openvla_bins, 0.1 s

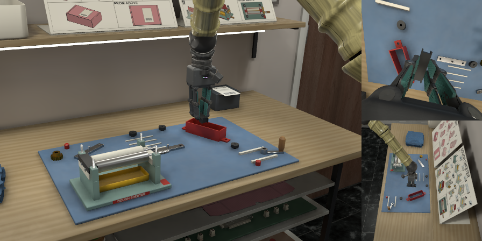R 61 -33 1286, -2 93 37, -91 13 -40, 23. Base. Camera 562, 3 -93 -37

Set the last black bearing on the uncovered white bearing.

119 130 111 128 125 126 32 128 128 128
